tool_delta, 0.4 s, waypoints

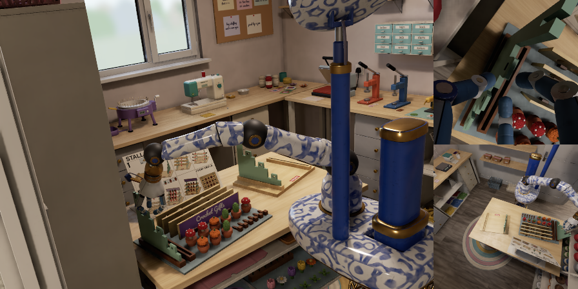R -313 677 1290, -26 93 27, 72 0 69, 28, tips 0 -22 147, 19 11 147, -19 10 147. Base. Camera 1661, -3 33 94, 99 10 0

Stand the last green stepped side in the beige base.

R495502510500500500501t500500500i500500500m500500500 B500500500
